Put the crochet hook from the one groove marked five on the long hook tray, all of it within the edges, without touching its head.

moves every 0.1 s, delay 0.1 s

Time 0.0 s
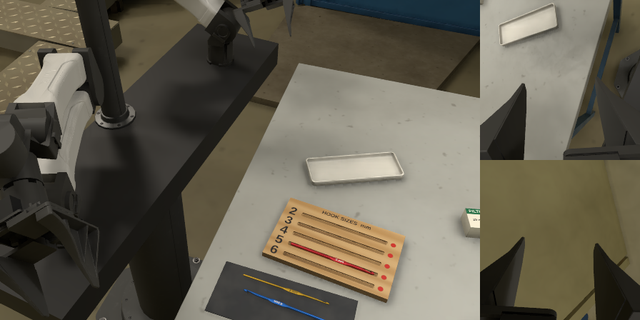C544 R445645330540523411584452525075 L515639477529575441405532494075

hold
R505500502500498501500
R513500505501496503500
R522499508502493505500
R529498511502491506500
R535499513503490507500
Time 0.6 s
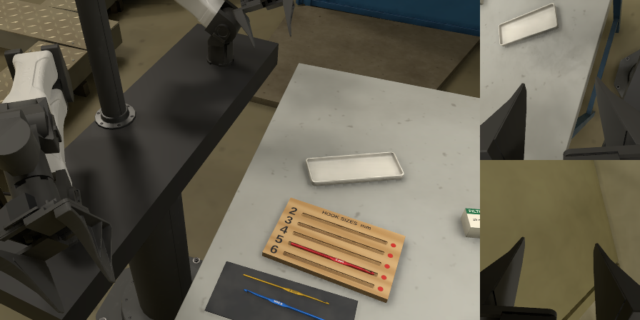C544 R451645332545527415584455530075 L515639477529575441405532494075

R542500515503488509500
R547501516502487511500
R553501518502485511500
R557502520502485511500
R558505521501485511486
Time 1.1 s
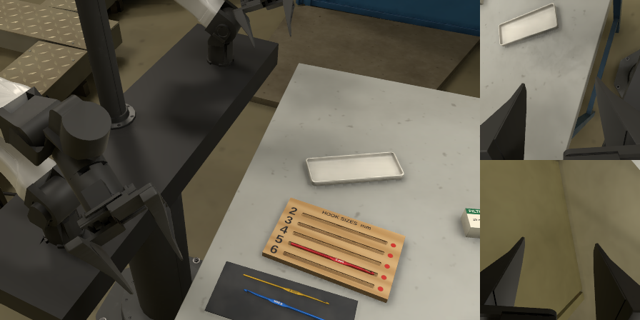C544 R474646340557540429582468548075 L515639477529575441405532494075

R558507523501484511500
R555509525500484511485
R554511528500484511500
R555513530499485510485
R553516531499485510500
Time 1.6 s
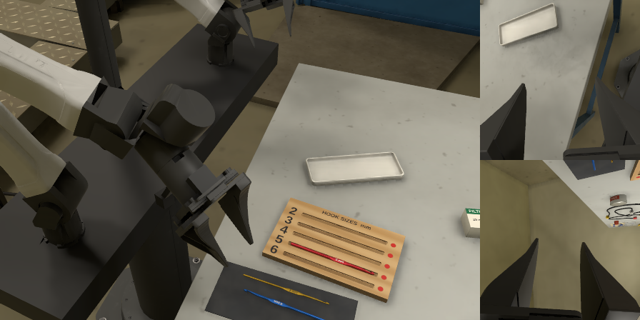C544 R502650353565552445571482568035 L515639477529575441405532494075

R551519532498484510486
R546523532498484510500
R544526533498484510500
R538529529499486510500
R531529524499488508500
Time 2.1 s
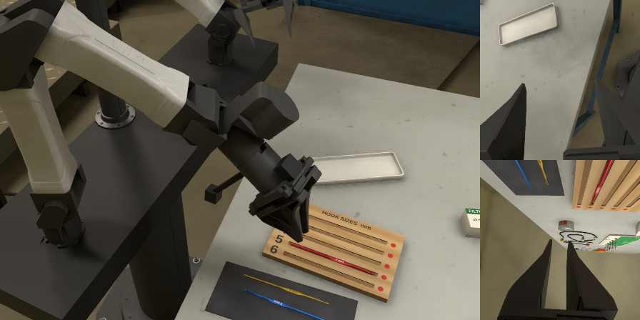C544 R525661368568562461553495585017 L515639477529575441405532494075

R522528517499490506500
R513524511499493505500
R507516505500496503500
R504507502
hold
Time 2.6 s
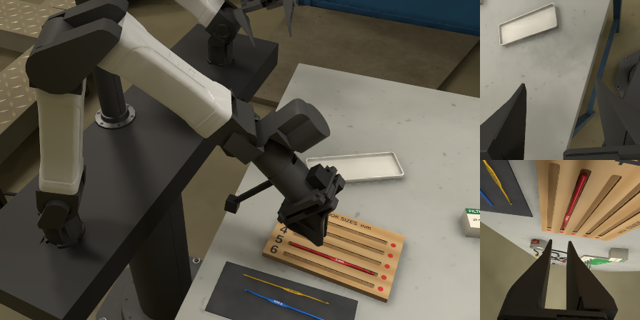C544 R533672374566568469543500590017 L515639477529575441405532494075

hold
R502502501
R504508501501501500500
R505514501503502500500
R504518501504503500500
R503519501504503499500
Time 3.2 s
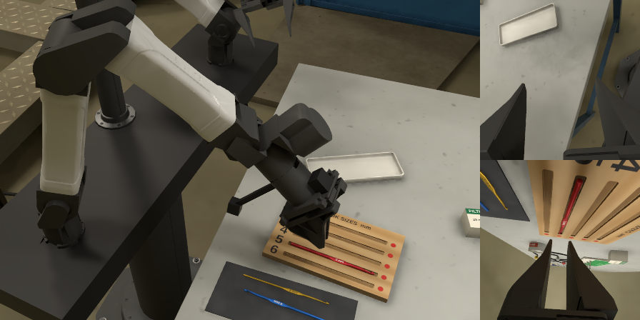C544 R534675374566569469544499590017 L515639477529575441405532494075

R502518499
R500516498
R500513499
R499510499
R499506499
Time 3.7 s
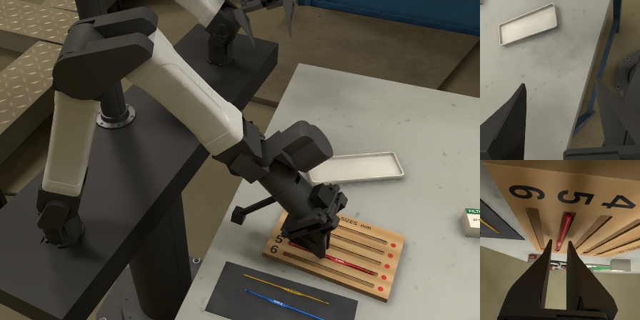C544 R535682374566569470546495589017 L515639477529575441405532494075

hold
hold
R497506499501500502483
hold
R497506500500500502500
hold
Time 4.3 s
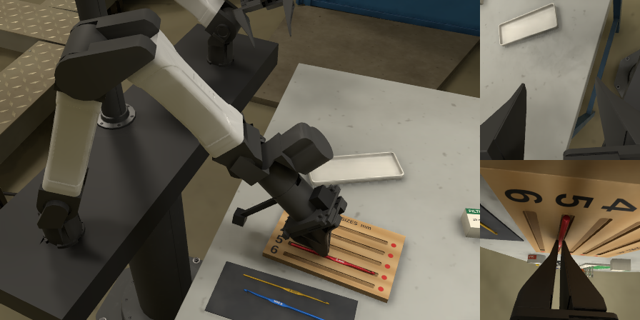C544 R536682374567568470546494589004 L515639477529575441405532494075

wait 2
R500493500500500501500
R503480502500499499500
R505468505500497499500
R507461511500494499500
R511461526500491498500
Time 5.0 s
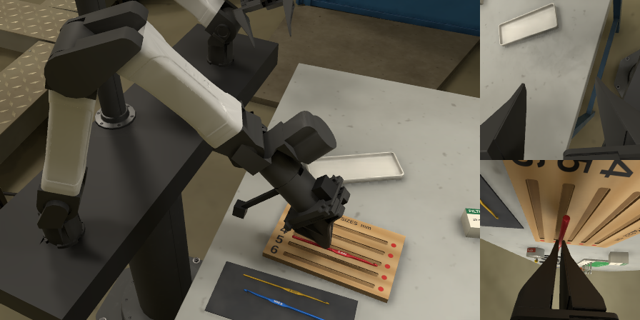C544 R536675376567569472543495590003 L515639477529575441405532494075

R514468540500489498500
R516480550500487500500
R518489552500487500500
R519500552500487500500
R519507553499487500500
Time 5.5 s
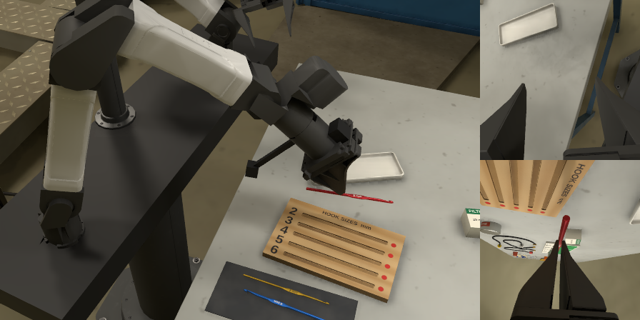C544 R544663397573567486525494597003 L515639477529575441405532494075

R518512555499487501500
R516515556500487501500
R514518548500487500500
R512519540500487500500
R509518530500489500500
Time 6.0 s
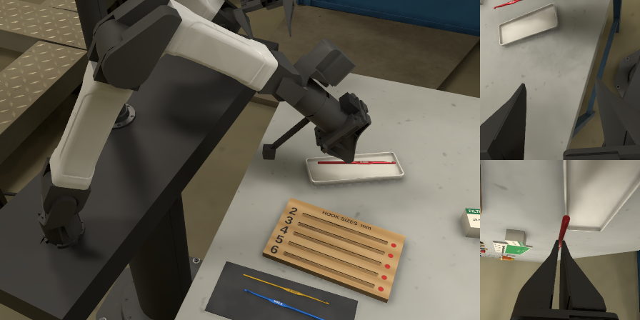C544 R552670422574568502503494600003 L515639477529575441405532494075

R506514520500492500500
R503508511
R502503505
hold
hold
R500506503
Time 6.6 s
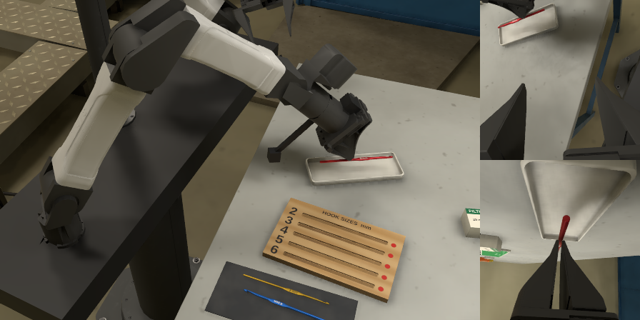C544 R554675428573568508494494600003 L515639477529575441405532494075

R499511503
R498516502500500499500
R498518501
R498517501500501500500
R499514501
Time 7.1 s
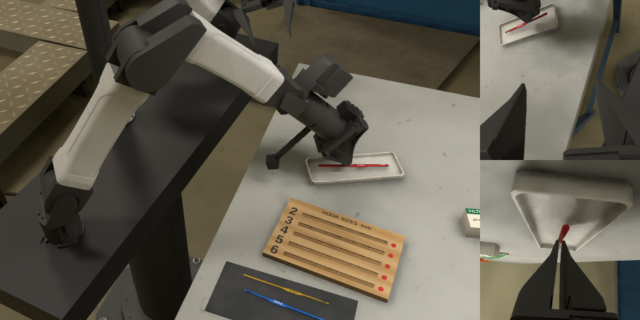C544 R553680429574567508494494600003 L515639477529575441405532494075

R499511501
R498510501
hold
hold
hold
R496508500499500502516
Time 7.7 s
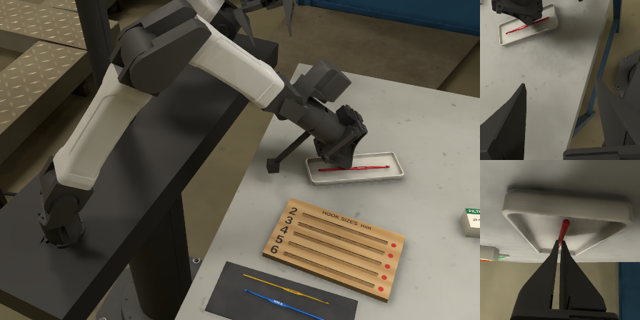C544 R554682429575566508495494600003 L515639477529575441405532494075

hold
hold
hold
R496502500500500502503
R495494500
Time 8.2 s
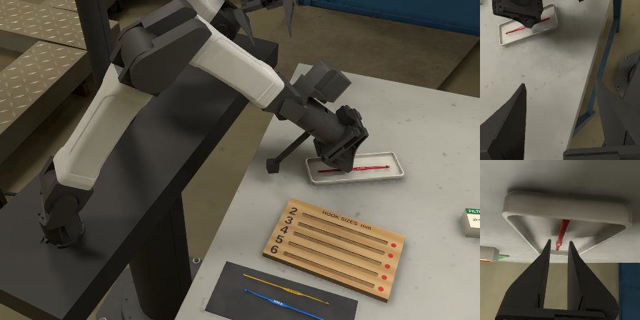C544 R554682429575566508495494600022 L515639477529575441405532494075

R490482501499499501540
R486465499500500500540
R479456499501500499531
R472457498
R469468497
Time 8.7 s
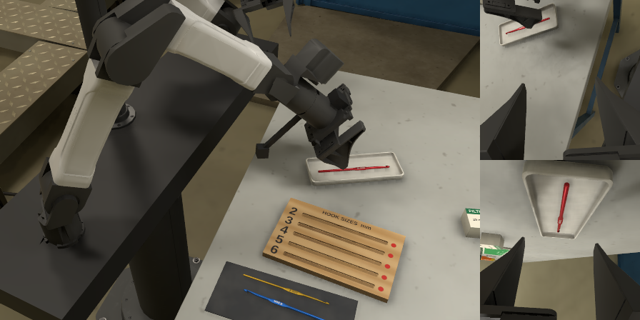C544 R547670429574567508495494600075 L515639477529575441405532494075

R472480497
R480490497
R489496498
hold
hold
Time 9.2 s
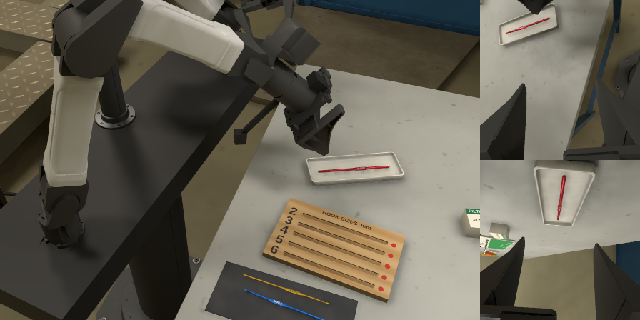C544 R538662428573567508495494600075 L515639477529575441405532494075

hold
hold
hold
hold
hold
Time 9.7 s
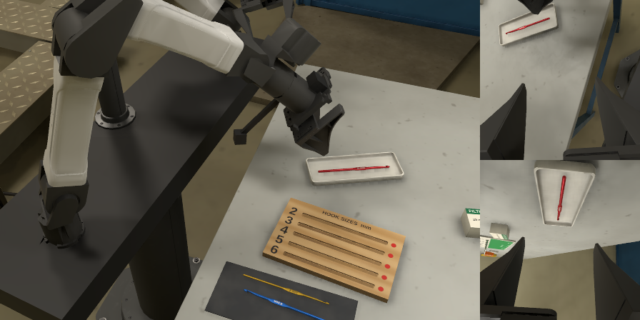C544 R538662428573567508495494600075 L515639477529575441405532494075

hold
hold
hold
hold
hold
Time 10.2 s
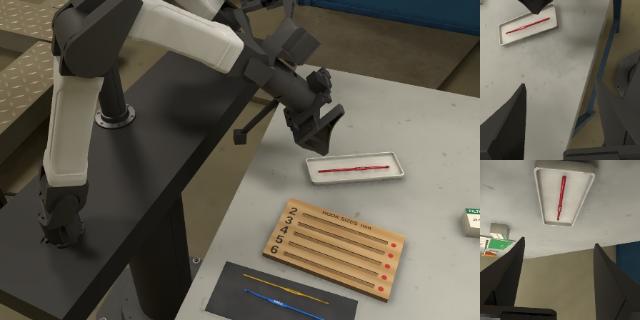C544 R538662428573567508495494600075 L515639477529575441405532494075

done
